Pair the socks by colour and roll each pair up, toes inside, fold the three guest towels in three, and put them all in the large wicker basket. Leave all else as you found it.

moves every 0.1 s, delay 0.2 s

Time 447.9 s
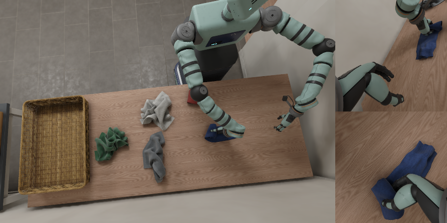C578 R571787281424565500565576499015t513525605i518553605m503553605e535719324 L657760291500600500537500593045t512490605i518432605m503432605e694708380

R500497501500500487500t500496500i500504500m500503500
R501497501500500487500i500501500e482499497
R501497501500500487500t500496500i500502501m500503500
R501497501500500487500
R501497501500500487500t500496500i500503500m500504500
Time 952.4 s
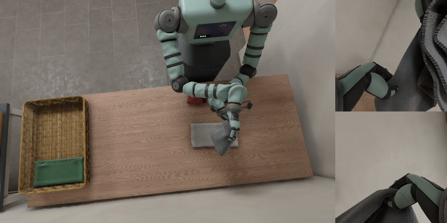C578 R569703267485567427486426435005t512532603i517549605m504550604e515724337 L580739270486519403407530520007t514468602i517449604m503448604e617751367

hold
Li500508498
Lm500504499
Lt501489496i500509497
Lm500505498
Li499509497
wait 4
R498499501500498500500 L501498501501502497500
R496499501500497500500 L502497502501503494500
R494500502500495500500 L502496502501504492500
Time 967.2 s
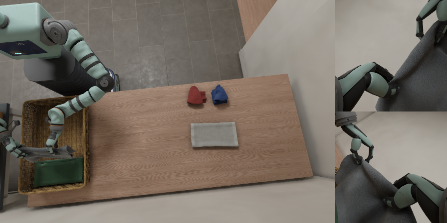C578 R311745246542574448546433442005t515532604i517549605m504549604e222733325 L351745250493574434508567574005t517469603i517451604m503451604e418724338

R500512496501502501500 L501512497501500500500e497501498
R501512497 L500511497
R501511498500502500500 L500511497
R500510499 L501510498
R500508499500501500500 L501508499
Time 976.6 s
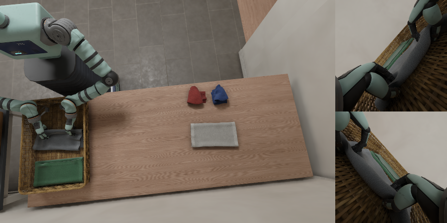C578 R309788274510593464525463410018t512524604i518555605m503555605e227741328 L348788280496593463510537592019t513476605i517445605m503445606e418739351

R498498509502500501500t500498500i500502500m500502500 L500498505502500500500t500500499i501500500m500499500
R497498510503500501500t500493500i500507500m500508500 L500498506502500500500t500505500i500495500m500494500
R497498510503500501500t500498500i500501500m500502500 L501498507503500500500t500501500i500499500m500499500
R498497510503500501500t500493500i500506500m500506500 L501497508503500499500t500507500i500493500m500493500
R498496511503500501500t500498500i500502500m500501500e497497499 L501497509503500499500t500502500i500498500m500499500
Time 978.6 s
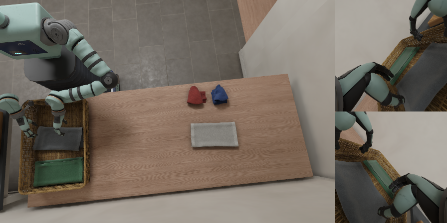C578 R308758278507597476526476407050t512508605i518571605m503570605e225729321 L348758281497597476511524596049t513492605i518430606m503430606e422724342

R500496500
hold
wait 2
B500502500
B500507500
B500512500
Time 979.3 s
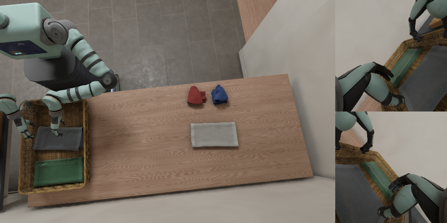C578 R308755277507597477526476407050t512508605i518571605m503570605e225728320 L348755280497597476511524596049t513492605i518430606m503430606e422722341

B500517500
B500522500
B500527500
B500531500
B500535500
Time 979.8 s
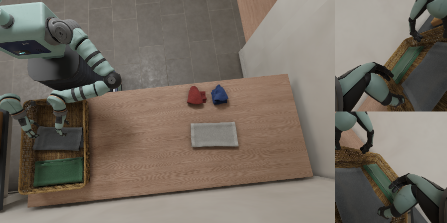C578 R317756278507597477526476407050t512508605i518571605m503570605e236728321 L357755281497597476511524596049t513492605i518430606m503430606e433722342

B500539500
B500544500
B500548500
B500551500
L502499501 B499554500
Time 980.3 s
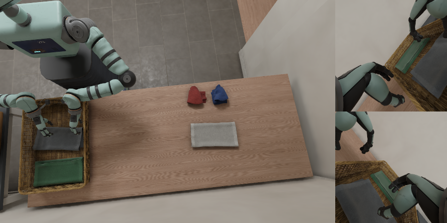C578 R338756281507597477526476407050t512508605i518571605m503570605e259728323 L378755284498597476511524596049t513492605i518430606m503430606e455722345

B499558500
B500561499
B500563499
B500565500
B500567500
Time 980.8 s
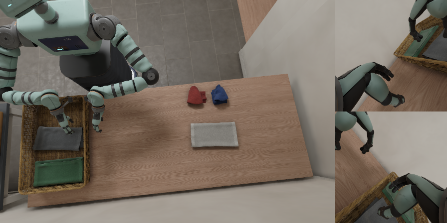C578 R370755284507597476526476407050t512508605i518571605m503570605e291728327 L410755287497597476511524596049t513492605i518430606m503430606e487722348

B500569500
B500571500
B500572500
B500573500
B499573500
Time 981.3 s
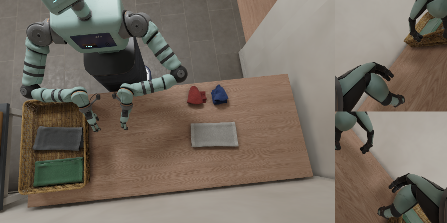C578 R408755288507597477526476406050t512508605i518571605m503570605e330728331 L448755291497597476511524596049t513492605i518430606m503430606e526722352

B499573500
B500572500
B500572500
B500571500
B500570499
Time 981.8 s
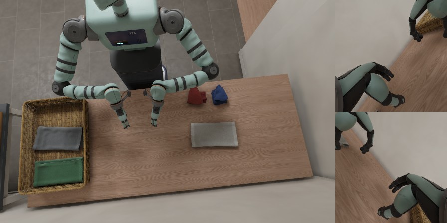C578 R449755292506597476526476407050t512508605i518571605m503570605e370728335 L489755295497597476511524596049t513492605i518430606m503430606e567722356

B500569499
B500567500
B500564500
B500561500
B499559500
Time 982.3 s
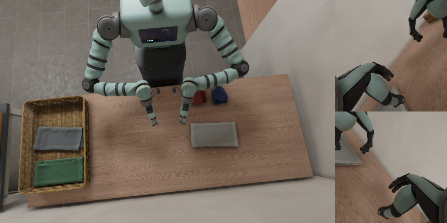C578 R487755296506597477526476406050t512508605i518571605m503570605e408728339 L527755299497597476511524596049t513492605i518430606m503430606e604722360

B499556500
B500553500
B500549500
B500545500
B500541500
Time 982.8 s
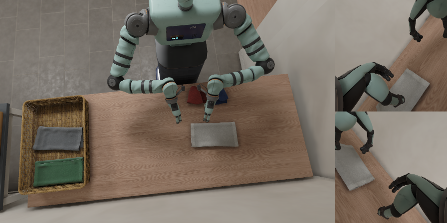C578 R518755300506597476526476406050t512508605i518571605m503570605e438728342 L559755302497597476511524596049t513492605i518430606m503430606e635722363

B500537500
B500533500
B500528500
B500523500
B500519500
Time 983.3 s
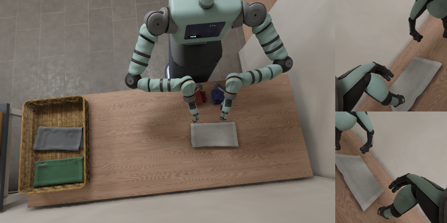C578 R539755302506597477526476406050t512508605i518571605m503570605e458728344 L580755304497597476511524596049t513492605i518430606m503430606e654722365

B500515500
B500509500
B500504500
hold
hold
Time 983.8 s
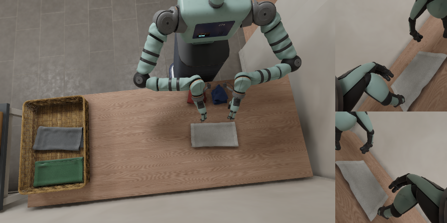C578 R548755302506597477526476406050t512508605i518571605m503570605e465728345 L588756305497597476511524596049t513492605i518430606m503430606e661722366

hold
hold
hold
R500501499498498500500m500501500 L497505498500501500500t500499500
R498505497496495499500t500498500i500502500m500502500 L492512494499502500500t500498500i500502500m500502500
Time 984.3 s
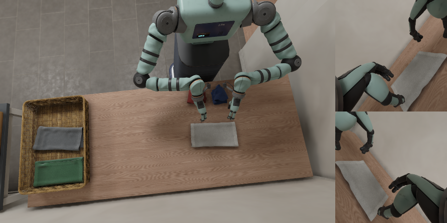C578 R547756302506597477526476406050t512508605i518571605m503570605e465728345 L588755305497597476511524596049t513492605i518430606m503430606e661722366

R495508496495493498500 L488518491499502500500t500496500
R494510494494491498500t500498500i500502500m500503500 L486523489498503500500t500498500m500502500
R495511494494491497500t500498500i500502500 L485524489498504501500t500498500
R496510495494492497500t500497500i500502500m500503500 L487522490498503501500t500493499i500504499m500503499
R497510495495493498500 L489521491498502500500t500499500i500501500m500501500
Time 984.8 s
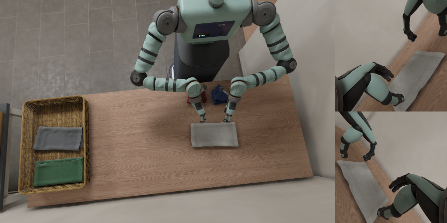C578 R546760299512594470536467413054t512506605i518572605m503573605e458728349 L582765300496597474515526595045t513489605i518431606m503431606e655728364

R497510495495494498500i500502500 L490520492498503500500t500495500i500504500m500503500e489507496
R498509496496494498500 L492519494t500501500i500501500e491505497
R498509497497495498500 L493517495498502501500t500497500i500503500m500501500
R498508499498497498500 L495515496t499501500i500501500m500502500
R499508500499498499500 L497515498498501501500t499500500i500502500m500502500
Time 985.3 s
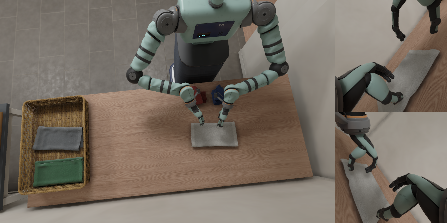C578 R545766296520591463545458421058t512504605i518575605m503575605e454728352 L576777295494596472519529594038t513485604i518435605m503435605e649733363

R500508500 L499514500t500497500i500502500
R500508501 L500512501498500500500t500499500m500502500
R500508501 L500511501t500496500i500502500
R500508501 L500510501498500501500t500499500m500502500
R501505501 L501508501t500496500i500503500
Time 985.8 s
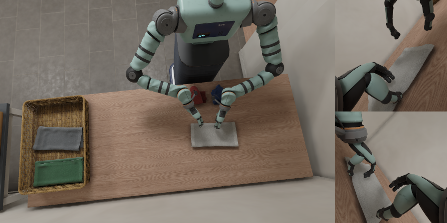C578 R544772295522590463546457423059t512504605i518575605m503575605e454731354 L575786294493595469520532593034t513483604i518437605m503437605e647738365

R501503501 L501505502498500500500t500499500i500502500m500502500
L500502501497500500500t500497500i500502500
L500501500497500501500t500493498i500505499m500503499
L500500499497500501500t500501500i500501500m500501500e499500500
L499499499497500501500t500497500i500503500m500502500
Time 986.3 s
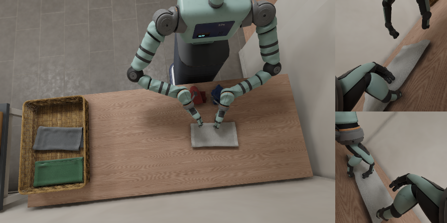C578 R544774295522590463546457423059t512504605i518575605m503575605e455733355 L575790293493593465520536591028t513480604i518440605m503439605e646741367

L499499499497500501500t500501501i500500501
L500499499t500497500i500504500m500505500
L500499499498500500500t500497500i500504500m500505500
L500500498498500500500t500496500i500506500m500505500
L500500498m500505500
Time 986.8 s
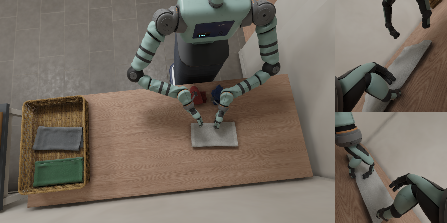C578 R544774295522590463546457423059t512504605i518575605m503575605e455733355 L575790292491592461520540590021t513477604i518444605m503443605e646741368

L500500499499500500500t500497500i500505500m500505500
L500500499t499497500m500505500
L500500499i500505500m500506500
L500499499t499497501
L500499499t500497500
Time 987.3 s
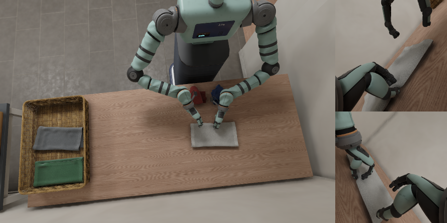C578 R544774295522590463546457423059t512504605i518575605m503575605e455733355 L575791291491591459520542589010t513472604i518450606m503449606e645742368

Lt500496499i500505499m500503499
Lt501490497i499509497m500506498
Lt501487495i499511496m500507497
L500500501t501486495
hold
L500500501
Li500510496
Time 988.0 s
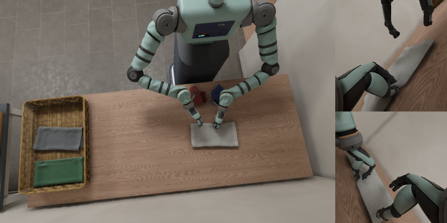C578 R544774295522590463546457423059t512504605i518575605m503575605e455733355 L575790290491591459520542589003t513469604i518454606m503453605e645741367

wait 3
L500498501
L500495500499500500500
L501492499498501501500
L501490499498502501500
L501489499498503500500
L501488498498503501500
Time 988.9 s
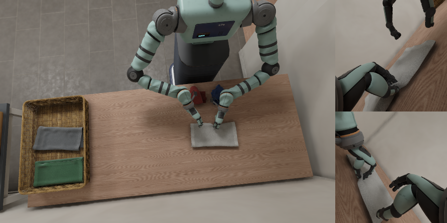C578 R544774295522590463546457423059t512504605i518575605m503575605e455733355 L575788290490590458520544588002t513469604i519455606m503454605e646741367

L500488498497503501500
L501489497497503501500
L501489497496504501500e505492496
L501488497495505501500
L501488496495505502500
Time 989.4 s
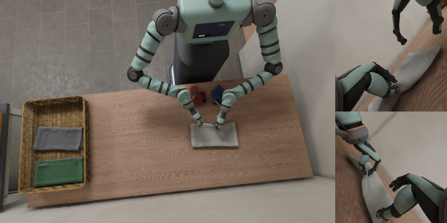C578 R544774295522590463546457423059t512504605i518575605m503575605e455733355 L575783288486588454525548584002t513469604i519455606m503454605e649737366

L501488495495505503500
L501488495494506503500
L501488495493506503500
L501488494493505503500
L502489494494505502500
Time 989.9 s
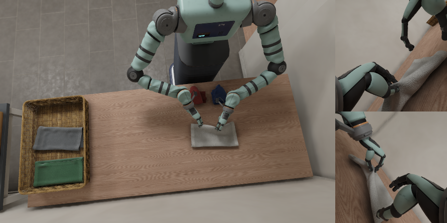C578 R544774295522590463546457423059t512504605i518575605m503575605e455733355 L575777285478582447531558576002t513469604i519455606m503454605e651736367

L501489495494506503500
L501490495494506503500
L501490494494505503500
L501490495495505503500
L501492496496505503500
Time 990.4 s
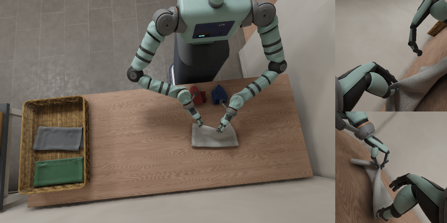C578 R544774295522590463546457423059t512504605i518575605m503575605e455733355 L575771281468574441535567565002t513469604i519454606m503454605e652738369

L501494497497503502500
L501496499498501501500
hold
hold
hold
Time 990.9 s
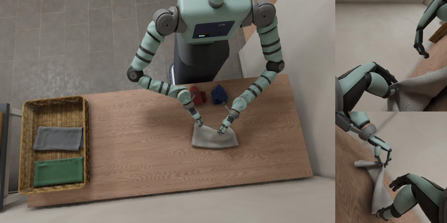C578 R544774295522590463546457423059t512504605i518575605m503575605e455733355 L576769279462569439536572559002t513469604i519454606m503454605e651741371

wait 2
R503499502497501499500t501499500i500501500m500501500 L500498501500501500500
R507499502495502497500t501497500i500503500m500503500e506511504 L500497501500502500500
R511499502493504496500 L500495500500502500500
R514500502492505496500 L501495500500502499500
R515500502492506496500t500498500i500502500m500502500 L501496501499502499500
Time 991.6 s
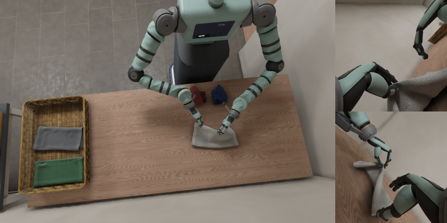C578 R546774295524587458543451424062t513502605i518577605m503576605e457737357 L576768279461569440537572558002t513469604i519454606m503454605e651740371

R515500502492507496500t500497500i500502500m500503500
R515501500491508496500t500497500i500503500 L500498501500501501500
R515501497491509497500t500497500m501503500
R514502495493509497500 L500498501500500500500
R512502493494509498500t500499500m500501500e526512503
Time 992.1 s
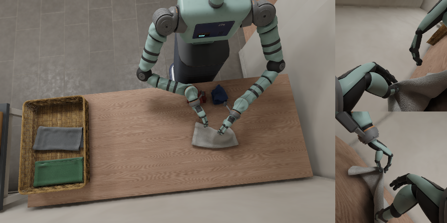C578 R555775295523578442529437428069t513498605i518580605m503580605e469751364 L576767278459569440539572557002t513469604i519454606m503454605e652740371

R509502491496507499500
R506503491498505499500t500503500i500498500m500497500
R504504490498504500500t500504501i500497501m500499500
R503503490499503500500t500502500i500498500m500498500
R501503491499502500500
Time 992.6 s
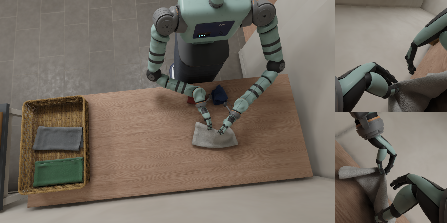C578 R560777289517572433518431430069t513498605i518580605m503580605e480755364 L576767278459569440539572557002t513469604i519454606m503454605e652740371

R500502493t500504500i500497500m500498500
R500502494499501499500t500500499i500499500m500498500
R499502494t500504500i500496500m500495500
R498501494499501500500t500504500i500496500m500495500
R498500494t500505500i500494500m500493500
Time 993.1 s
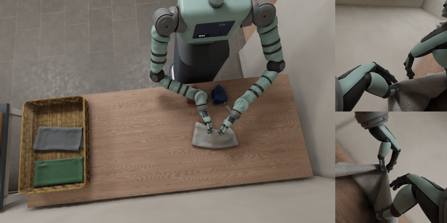C578 R561780284515571431515430431063t513502605i518577606m503578605e484755363 L576767278459569440539572557002t513469604i519454606m503454605e652740371

R499500495t500504500
R499500495t500504500i500496500m500495500
R498499494t500504500i500496500m500495500
R498499494t500504500i500496500m500495500
R498500494t500504500i500496500m500495500
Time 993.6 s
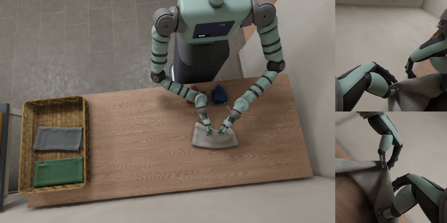C578 R560781281515570431515429431050t513507605i518570606m503570605e485754361 L576767278459569440539572557002t513469604i519454606m503454605e652740371

R498499494t500504500i500495500m500495500e501495493
R498498495t500504500i500495500
R498499497t500504500
R499498499t499500500i500499500
Rt500505499i500496499m500497499
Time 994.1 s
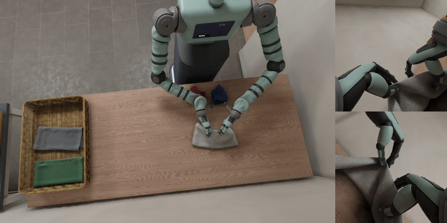C578 R559781277515570431515429431038t513513605i518564606m503563605e485752359 L576767278459569440539572557002t513469604i519454606m503454605e652740371

Rt500502500i500499500m500499500
Rt500504500i500497500m500499500
R499499501t500501500i500501500m500501500
Rt500501500m500500501
Rt500501500i500501500m500499500
Rt500503500i500498500m500497500
Rm500499500
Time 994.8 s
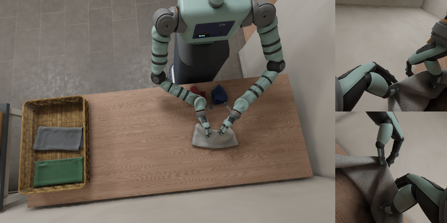C578 R559781277515570431515429431031t513517604i518561605m504561605e485752359 L576767278459569440539572557002t513469604i519454606m503454605e652740371

R500498502t500508499i500494499m500498499
Rt500504500i500496500m500497500
Rt500504499m500497499
Rt500500501m500498500
Rt500501500
Rt500507499i500495499m500498500
Rt501514496i499491498m500495499
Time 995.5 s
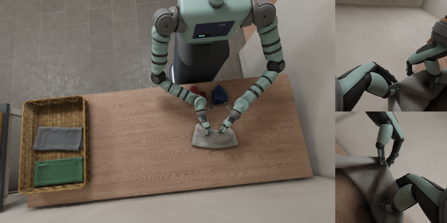C578 R559781277515570431515429431021t513523604i518556605m504557605e485752359 L576767278459569440539572557002t513469604i519454606m503454605e652740371

Rt501515495i499490497m500495498
Rt501512496i499492497m500495498
hold
R500498501
Ri500494498m500498500
R499497501
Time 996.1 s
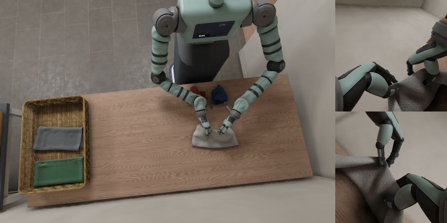C578 R559781277515570431515429431006t513532602i517550604m504552603e485752359 L576767278459569440539572557002t513469604i519454606m503454605e652740371

Rt501508497i500493498
Rt501509497m500497499
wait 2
Ri500492498m500497500
hold
Rt501510497
Ri500492497m500497499
Rt501511496i500491497m500497499
Rt501511496
hold
Rm500496499
hold
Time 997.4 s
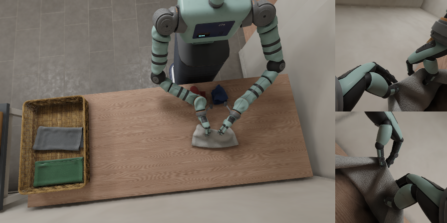C578 R559781277515570431515429431005t513532603i518549605m503549605e485752359 L576767278459569440539572557002t513469604i519454606m503454605e652740371

Rt501512496
L499498501t500490497i498507497m501503498
R500498501 L498498500t500498499i499500499m501499499
R500498502i499490497 L498497500t499502501i499496500m501496500
L498496501t500503500i500496499m500496500
R500498501 L498496501t500506500i500494499m500494500
R500498501501500500500t501513495m501496498 Lt500504500i500496500m500497500
R500497501 L500497501t500506500i500494500m500495500
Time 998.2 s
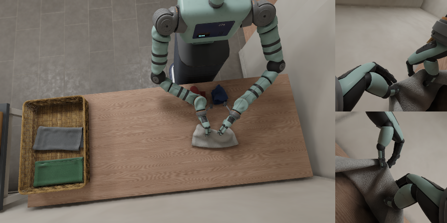C578 R559780277515570431515429431005t513532603i518549605m503549605e485753359 L575767278459569440539572557009t513472604i518450605m504449605e651739370

Lt500503500
R499496501499499499500 L501497502500499500500t500506500i500494500m500494500
R499494501 L502497504t500503500i500497500m500497500
R499493501 L502498505500499500500t500506500i500494500m500494500
R499493500499499500500 L503498506t500503500i500498500m500497500
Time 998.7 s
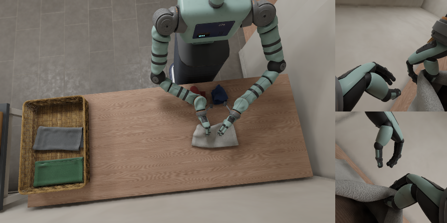C578 R559779277516571431515429431005t513532603i517549605m504549604e484752359 L576766279460569440538572557024t513479604i518442605m504443605e652738370

R499492500 L504497507500499500500t500507500i500494500m500494500
R499491501 L504497507500498500500t500503500i500498500m500498500
R499490501499500500500 L506497507500497500500t500506500i500494500m500494500e507494501
R499488500 L507496508500497500500t500502500i500498500m500498500e509493502
R499485499499500500500 L508494510500497499500t500506500i500494500m500494500e509495504
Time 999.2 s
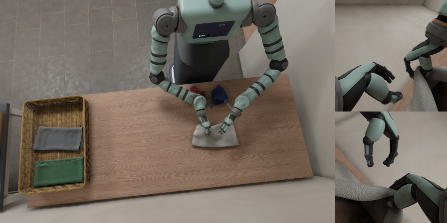C578 R559775277516570430515428432005t513532603i517549605m504549604e483752359 L578766282462569439536572559035t513485604i518437605m504437605e656737372

R499483500 L509492511500496499500t500503500i500498500m500498500
R499480500499500500500 L511491512500495500500t500506500i500494500m500494500
R499479500e496494493 L512491513500495500500t500502500i500498500m500498500
R499483499499500499500 L510492511500496500500t500504500i500496500m500496500
R499488500 L507494507500497500500
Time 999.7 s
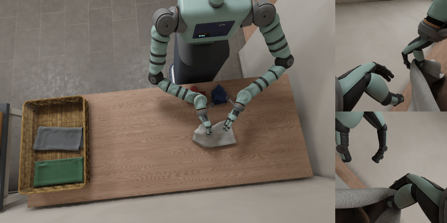C578 R559766276516569429515427433005t513532603i517549605m504549604e481749356 L584762288468570436532572562048t512491604i518430605m503430605e662734376

R499492500 L503496504500498500500
hold
hold
hold
hold
